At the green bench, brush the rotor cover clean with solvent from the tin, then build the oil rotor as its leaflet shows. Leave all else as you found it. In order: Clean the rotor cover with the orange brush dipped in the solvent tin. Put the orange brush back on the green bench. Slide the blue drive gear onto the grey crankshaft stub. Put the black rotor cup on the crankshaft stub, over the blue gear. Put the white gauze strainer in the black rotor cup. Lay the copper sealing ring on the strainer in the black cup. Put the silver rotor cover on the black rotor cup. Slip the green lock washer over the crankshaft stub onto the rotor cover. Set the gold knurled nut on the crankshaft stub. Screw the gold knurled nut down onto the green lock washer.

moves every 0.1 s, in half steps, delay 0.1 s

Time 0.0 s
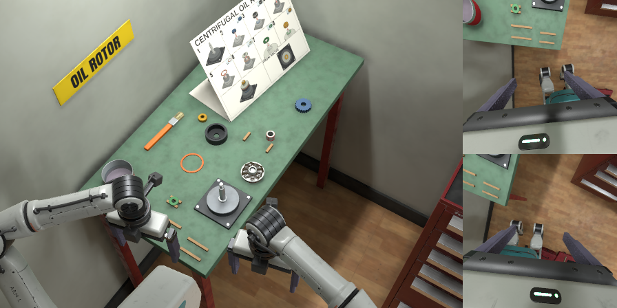C556 R508808372500600500594500466128e557754317 L439809392500600500594500466128e367754376

hold
R500496500 L500496500
R500484500e500484500 L500484500e500484500
R500470500e500468500 L500470500e500468500
R500458500e500458500 L500458500e500458500
R500448500e498456500 L500448500e502456500
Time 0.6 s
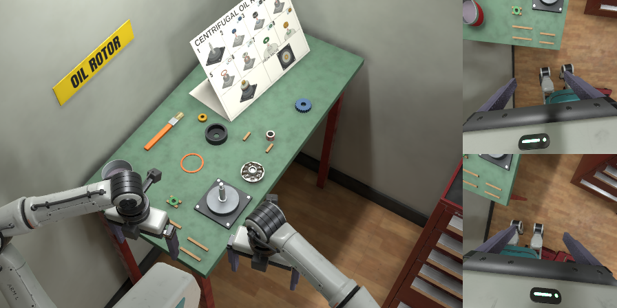C556 R508802372500600500594500466128e557748317 L439802392500600500594500466128e367749376

R500448500e498456500 L500448500e502456500
R500458500e500458500 L500456500e500458500
R500460500e500458500 L500460500e500458500
R500458500e500458500 L500458500e500458500
R500458500e500458500 L500458500e500458500
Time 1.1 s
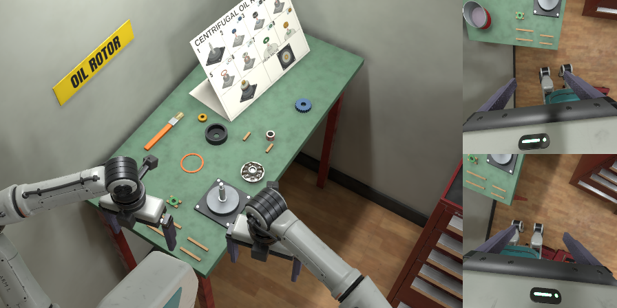C556 R508789372500600500594500466128e557736317 L439789392500600500594500466128e367737376

R500458500e500458500 L500460500e500458500
R500458500e500458500 L500460500e500458500
R500466500e502460500 L500464500e498460500
R500478500e504466499 L500476500e498466502
hold
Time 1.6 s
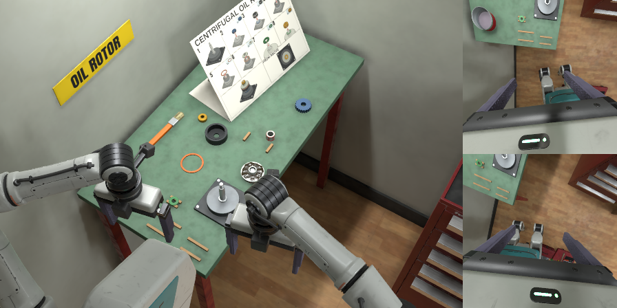C556 R508780372500600500594500466128e557726317 L439780392500600500594500466128e367726376

hold
hold
hold
hold
B500500499
L500500500 B502500493
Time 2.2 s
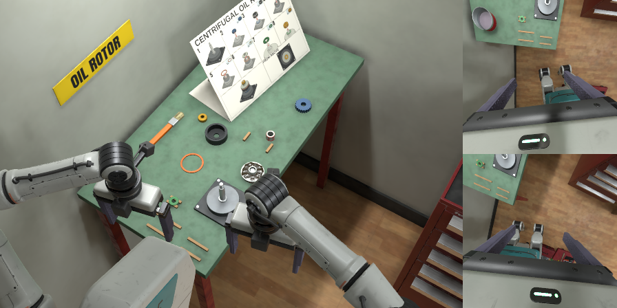C556 R508780372500600500594500466128e557725317 L439780392500600500594500466128e367726376

B505500483
B508500472
B510500461
R502500500 L502500500 B513499452
B515499444
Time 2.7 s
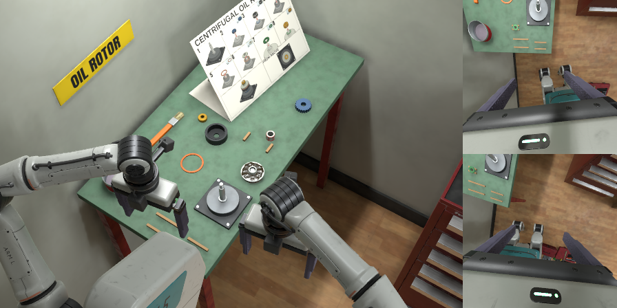C556 R518780369500600500589500455128e561725309 L452780396500600500589500455128e379726389

B517499437
L502500500 B518499430
R500500498 B519499426
B520498423
B521498421
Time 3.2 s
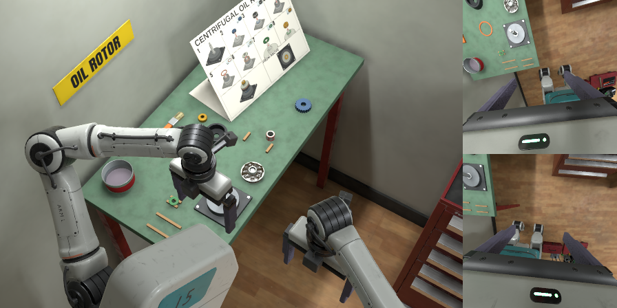C556 R538780357500600500574500433128e564725288 L483780401500600500574500433128e410726414

B521499421
B521499423
B520499426
B518498430
B517499436
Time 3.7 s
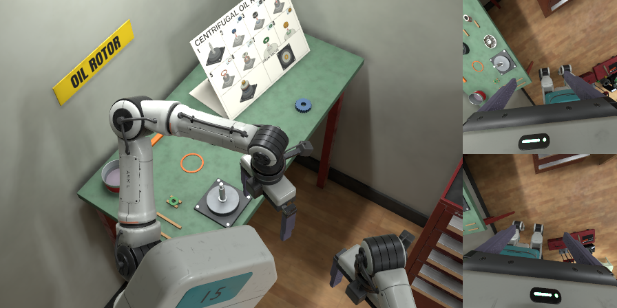C556 R557780340500600500552500415128e561725265 L516780397500600500552500415128e449726430

B515499443
B513499451
B510499461
B508500471
L498500502 B505500482
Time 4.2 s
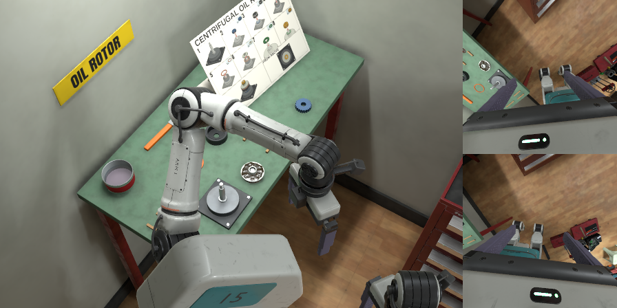C556 R565780326500600500537500407128e557725253 L534780390500600500537500407128e475726434

B502500492
R500500502 B504500503
B512501513
R503500504 B522501522
L503502504 B531501530
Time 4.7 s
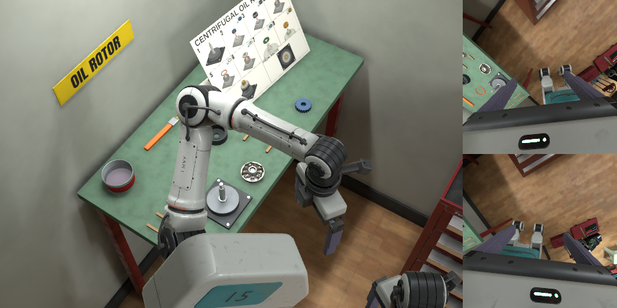C556 R569780331500600500539500408128e563725257 L537780394500600500539500408128e477726437

B539501539
B547502547
B554502553
R501502504 B559503559
B563504563
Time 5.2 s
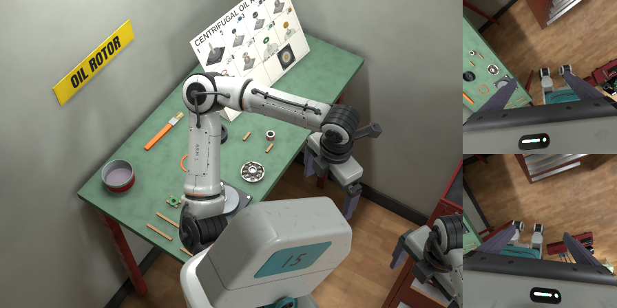C556 R590780360500600500555500416128e597725286 L547780416500600500555500416128e480726447

R498500502 L498500502 B566504566
B568504568
B568504569
B568505568
B566505566
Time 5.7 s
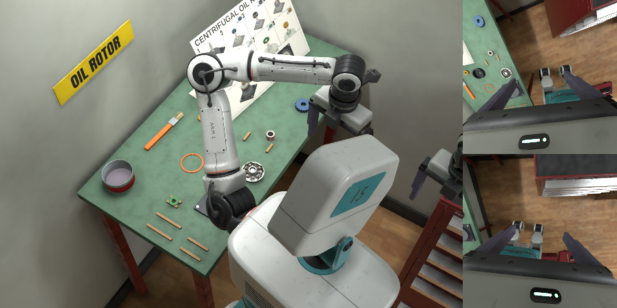C556 R609780406500600500575500433128e634725337 L553780450500600500574500433128e480726462

B562504563
B557503559
B552502553
B546502545
B538501538
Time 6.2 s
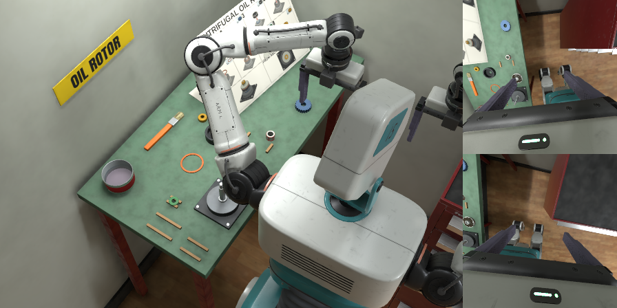C556 R615780448500600500587500451128e655725385 L551780478500600500587500451128e477726475

B529501530
R499498496 B520501521
B511500511
L502498498 B504500505
R501500496 B500500506
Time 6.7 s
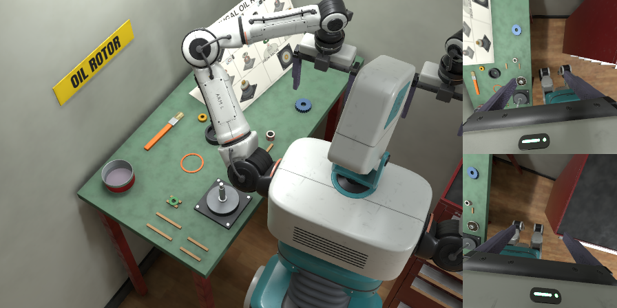C556 R615780461500600500590500457128e659725401 L549780487500600500590500457128e475726478

B500500514
B502500523
L498502502 B504500532
R500500502 B504500540
B504500547
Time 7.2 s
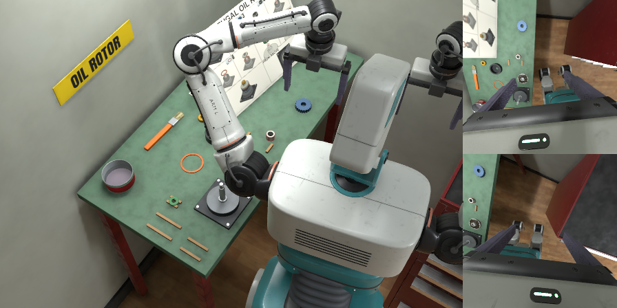C556 R609780468500600500594500466128e658725412 L540780487500600500594500466128e468726472

R498498500 B505500553
B506500560
B506500565
L498500500 B506500570
B506501574
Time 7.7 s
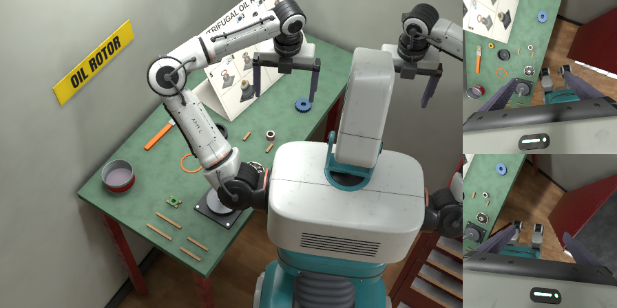C556 R591780482500600500599500488128e652725440 L520780485500600500599500488128e453726453

R498500500 B507501577
B507501580
B507500581
B507500582
B507500582
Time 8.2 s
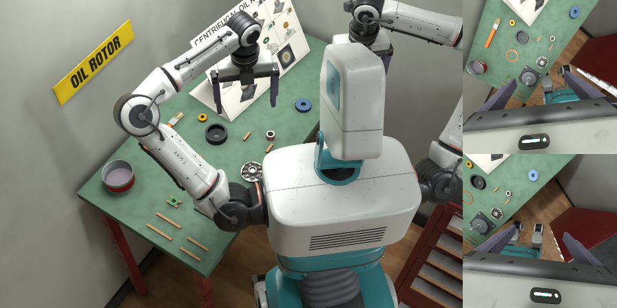C556 R563780494500600500598500519128e634725472 L495780475500600500598500519128e441726425

B507501581
B507501579
B507501576
B506500573
B506500568
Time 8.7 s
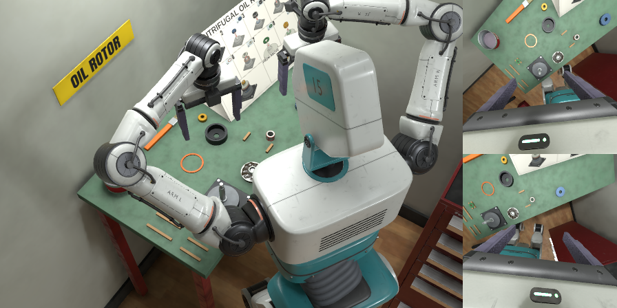C556 R534780497500600500588500547128e608725496 L474780459500600500588500547128e437726395

B506500563
B505500558
B504500551
R502500500 B504501544
B503501537
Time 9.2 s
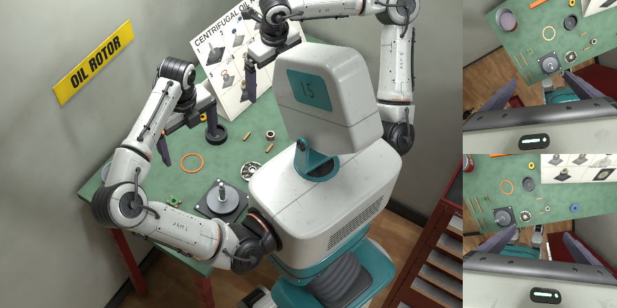C556 R514780493500600500577500564128e587725509 L463780444500600500577500564128e440726373

L500500502 B503500529
R502500500 B502500521
B501500513
R502500502
hold
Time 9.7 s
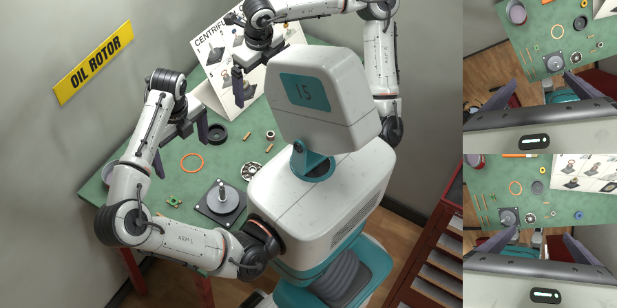C556 R508780491500600500572500569128e579725512 L460780439500600500572500569128e443726367

hold
hold
L500500500
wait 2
R505500507500500500460 L497506509500496498460
R513500516500500500460 L495516519501490494460
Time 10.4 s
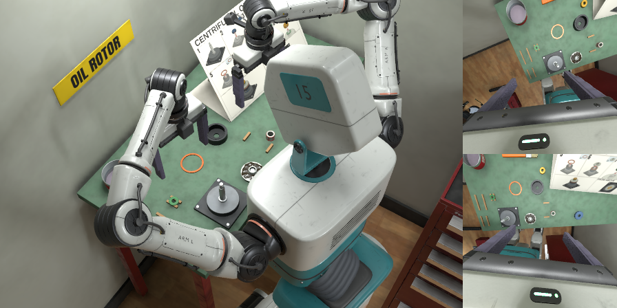C556 R508780492500600500572500569128e580726512 L460780439500600500572500570128e442726367

R526500532500500500460 L491528534502480489460
R536500547 L487538545504472485500
R549502561e550522518 L485542553503470483460
R557502572500500500460e558526519 L483544556503470483460
R561498575500500500478e558532519 L485544555505468483460
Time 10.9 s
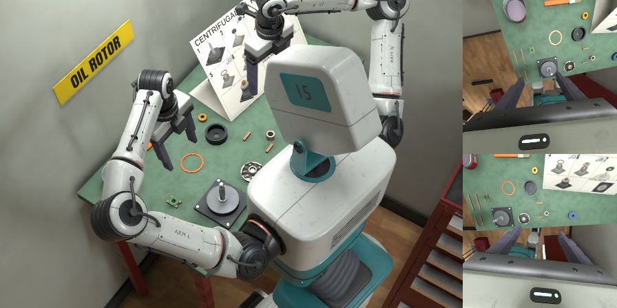C556 R518780504500600500572501569079e592731517 L457789450512599503554491583068e438730375

R562500577e553534515 L485542555505468483470
R560500577e549534512 L483542556505468483500e472538527
R562500579e544534511 L483544556505468483500
R562500577502500498500e540532510 L483544556505468483500
R559500573e536528506 L485542555503468483500e480536526
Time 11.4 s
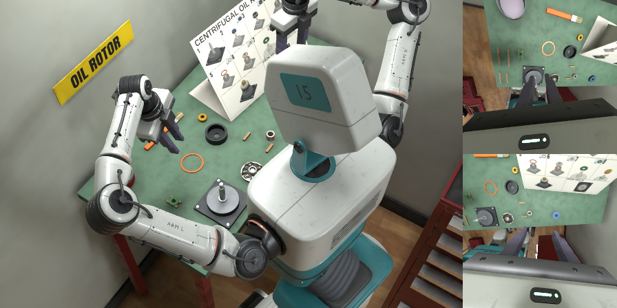C556 R534780525499600499572501569068e606741521 L453801465526596513524480595028e432738382

R551500564 L483542556503468483500e476544526
R541500554 L481544558505468483500
R528498536 L483542558505470483500
R518500521 L483542556505470483500
R508500511 L481542558505468483500e483546521
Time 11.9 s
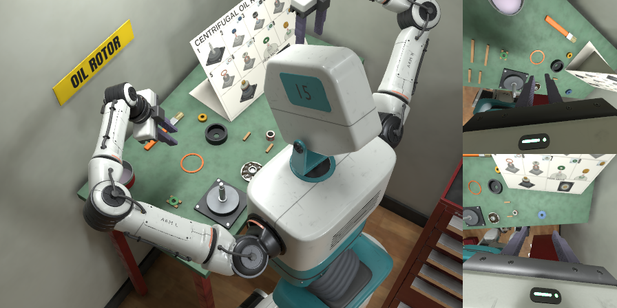C556 R546780539500600500572501569068e611746521 L448812481536590525492476597028e427749390

L479542558503468483500e485548521
L481542558503468483500
L481540558505468483500
L481540558505468483500
L479542556506468485500e493546517
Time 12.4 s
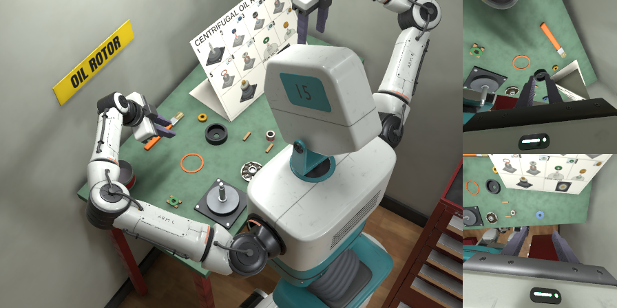C556 R546780540500600500572500569068e611746521 L443824497541582539460478589028e425760397

L479542556506468485500e494548523
L479542556503468483500
L479542558503468483500
L479544556505468483500
L482544550506472485500e502552522
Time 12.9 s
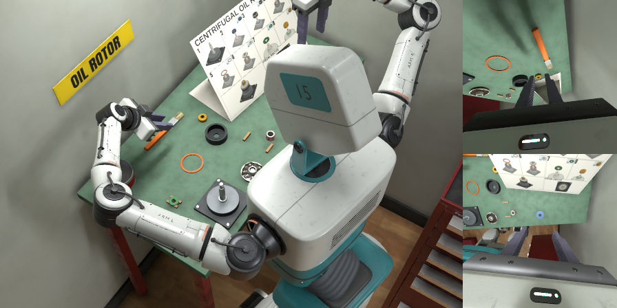C556 R546780540500600500572500569068e611746521 L438836512540574554432484572028e425773404

L485546541504476489500e503550516
L490540524501486494500e504536513
L495528509e503520508
L500514502e502504502
hold
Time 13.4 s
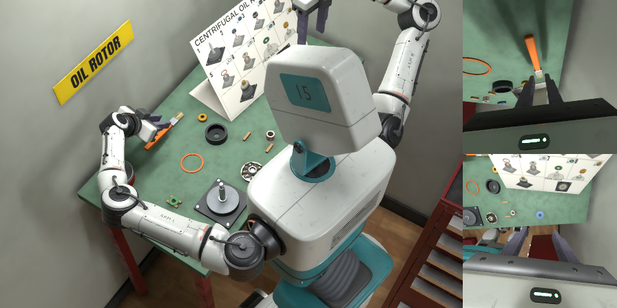C556 R546780540500600500572500569068e611746521 L435846520537570561422489561028e425781407

hold
hold
hold
L500508500
L502518502500498500500
L503532504
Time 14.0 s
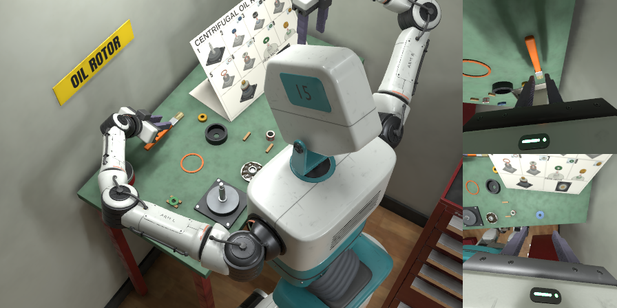C556 R546780540500600500572500569068e611746521 L435847519537570561422488561028e426782407

L502538502
L502534500
L500520500
L500510500
hold
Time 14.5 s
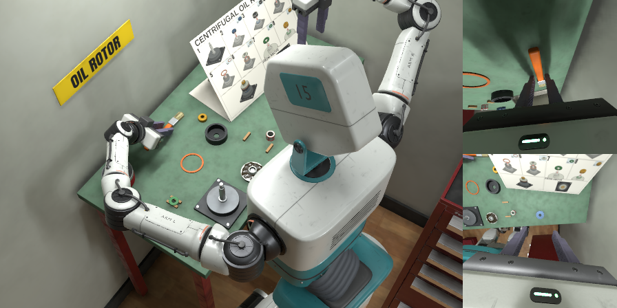C556 R546780540500600500572500569068e611746521 L435854520537570561421488561028e426786408

hold
L500502502500500500473
hold
hold
hold
hold
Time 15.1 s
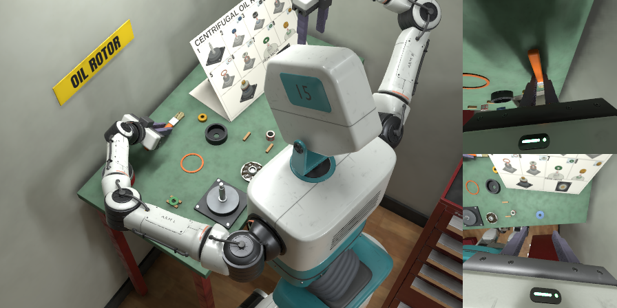C556 R546780540500600500572500569068e611746521 L435855520537570561421488561017e426786408

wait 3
L500490500
L500478498
L504458485498500502500
L513446467493502505500
L525444443486502511500e489418459
L533454419480504515500e494404454
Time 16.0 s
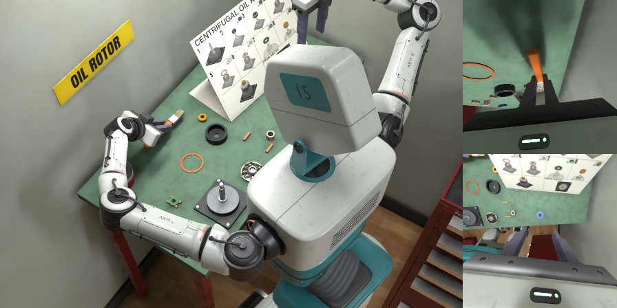C556 R546780540500600500572500569068e611746521 L437845515535574558422488561017e424774402

L535458407478504516500e502402453
L537456405476504516500e509410456
L537456405476506516500e515418459
L537456405474506516500
L533456405474504516500
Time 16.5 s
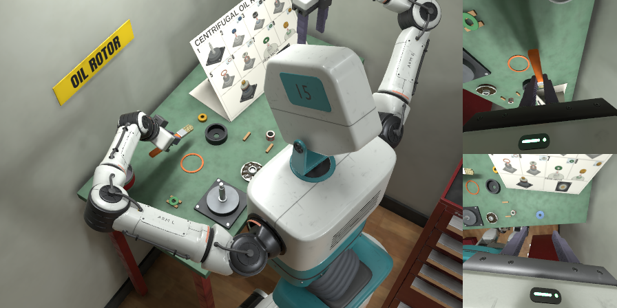C556 R546780540500600500572500569068e611746522 L447833490523588542426488566017e427750389

L523454405476504516500
L491456412476506516500
L453462423474504516500e515468471
L419476451474504514500e504492497
L397488479476504516500e494514523
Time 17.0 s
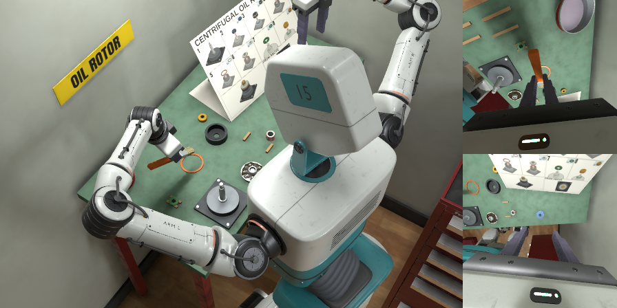C556 R546780540500600500572500570068e611746522 L444822467510597521430492571017e430740381

L388498494476504516500e495518543
L387500501477504518500e495524554
L387500501477504518500
L389502500479504518500
L399500503481504517500
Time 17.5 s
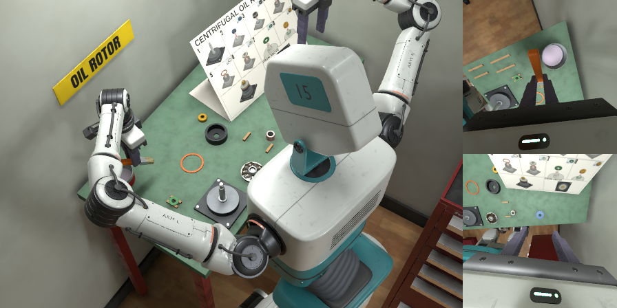C556 R546780540500600500572500569068e611746521 L414821466496600499434498575017e430746394

L417500502484504515500e502528550
L445504501489504510500
L470510501495502505500
L488506500
L496502501
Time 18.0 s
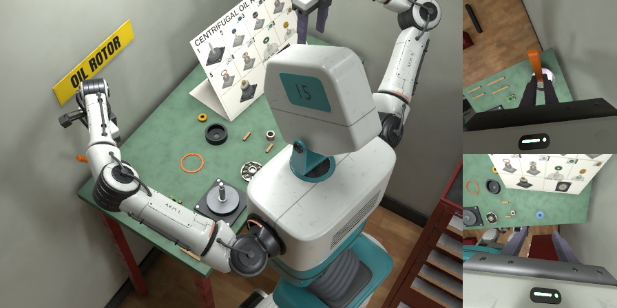C556 R546780540500600500572500569068e611746521 L398822466487599489436500577017e430751402

L498500500500500502500
hold
hold
hold
L499508506
L498518511
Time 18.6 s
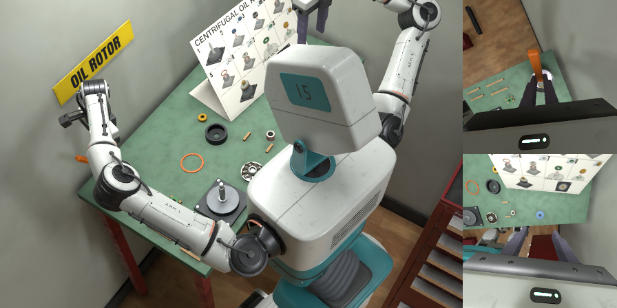C556 R546780540500600500572500569068e611746522 L398822466486598489436500577017e430751403

L499532508
L500546502
L500554498
L500552500
L500540500
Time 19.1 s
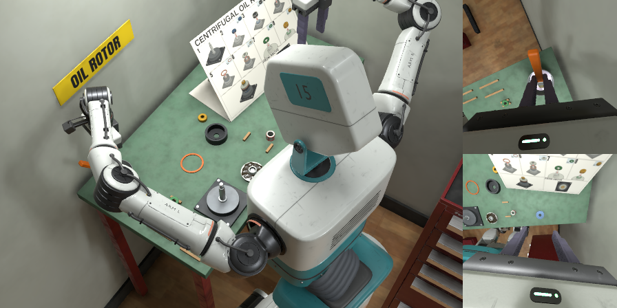C556 R546780540500600500572500569068e611746522 L398834467486598489436500577017e428757404

L500526500
L500512500
L500500500
L500488500
L500474500
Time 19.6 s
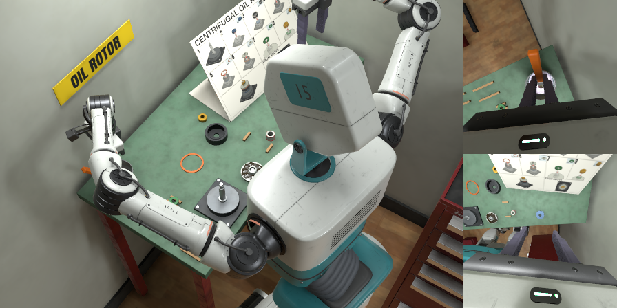C556 R546780540500600500572500569068e611746522 L398838467486598489436500577017e428758404

L500450500e508476501
L506434501e512466500
L535440500500502498500e513464492
L567458501498506498500
L591482501498508500500
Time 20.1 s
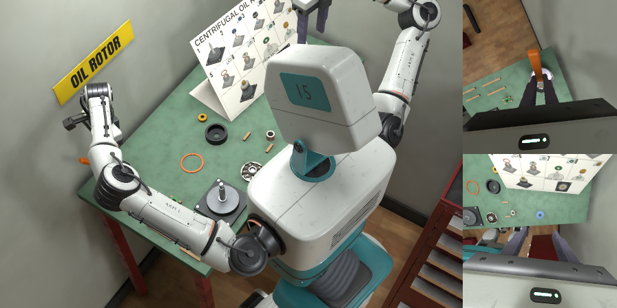C556 R546780540500600500572500569068e611746521 L403825468487599489437500577017e431750402

L606498501500510500500
L609506498500510498500
L609506500500510498500e512476502
L610508502500512498500e516478510
L610508502500512498500e519480515
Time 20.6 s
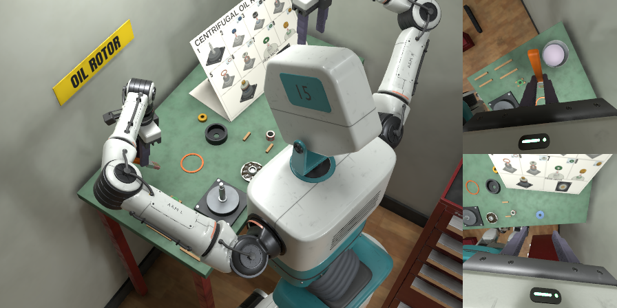C556 R546780540500600500572500570068e611746522 L431824468485598490444500583017e434744401

L609508500500510498500
L608506500500510498500
L610506502500510498500
L610508502500510498500
L610508502500512500500e539482540
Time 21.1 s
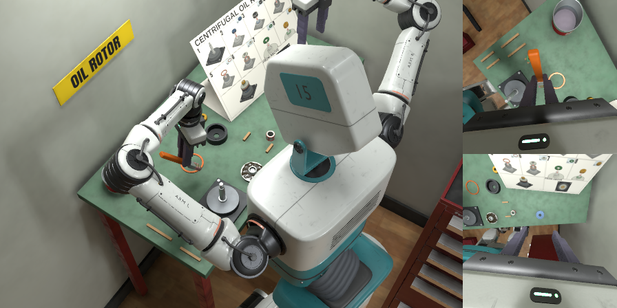C556 R546780540500600500572500569068e611746522 L461826468484598492453500588017e441740410

L608506500500512500500e546482543
L609506500500510498500e548488545
L608508500500510498500e548492545
L595506500500510498500e547494541
L579506501502508498500
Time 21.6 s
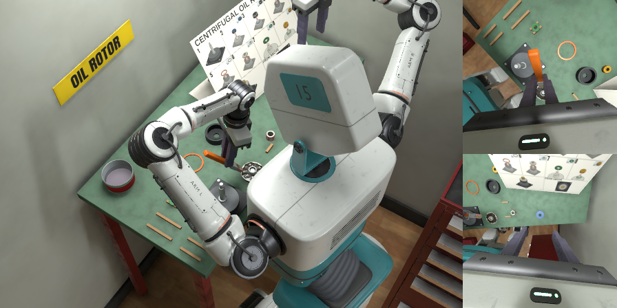C556 R546780540500600500572500569068e611746521 L490828468483598493463500593017e455736422

L553508501
L529510501500502500500
hold
hold
L500500500
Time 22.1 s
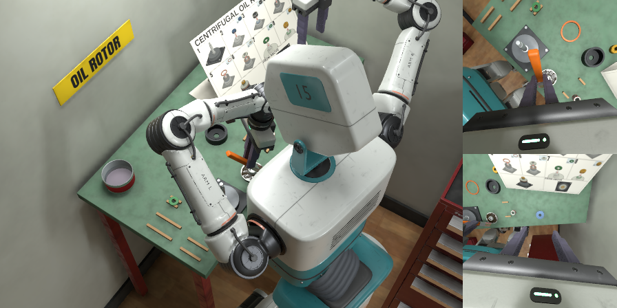C556 R546780540500600500572500569068e611746521 L500830468483598494465500594017e459736426

hold
hold
hold
L503508506
L504518513
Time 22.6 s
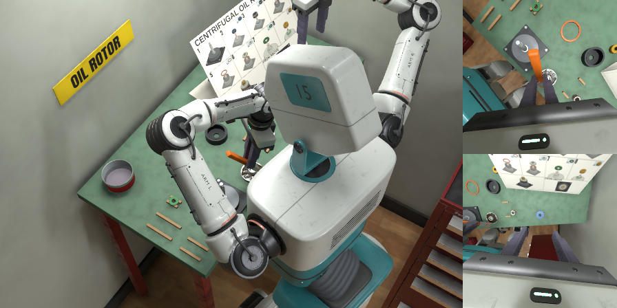C556 R546780540500600500572500569068e611746522 L501830468484598494465500594017e459737426

L508524523
L507526527
L501524530
L493516530
L485508529
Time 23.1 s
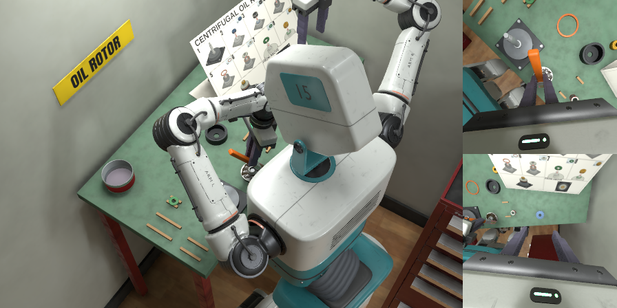C556 R546780540500600500572500569068e611746521 L502837475484598494465500594017e462742432

L478502526
L473500519
L467500510
L464502500
L466502489
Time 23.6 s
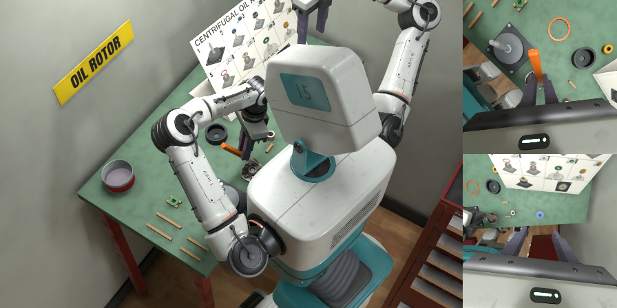C556 R546780540500600500572500569068e611746521 L495837480484599494465500594017e458744431

L470500481e480490479
L474500476e482488479
L485500470e485490480
L496500466e489490484
L507500466e494488487
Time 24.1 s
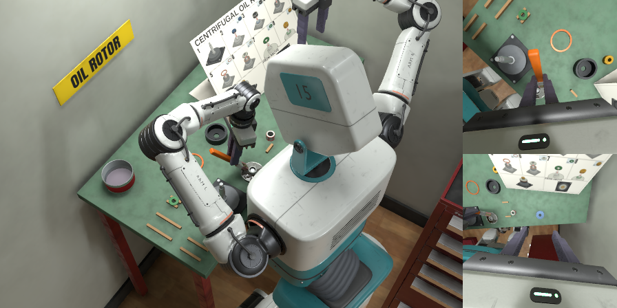C556 R546780540500600500572500569068e611746522 L488837474484599495465499594017e453741425

L512500465e498488490
L519500470e503490493
L525500478e508492501
L533502488e516496510
L536500498e521498515
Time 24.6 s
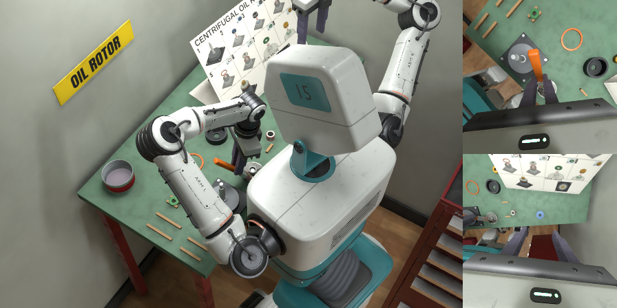C556 R546780540500600500572500569068e611746522 L493837466483598494465500594017e455738425

L536500508e523502518
L531500515500500498500e522504521
L526502522
L519500529
L508500533
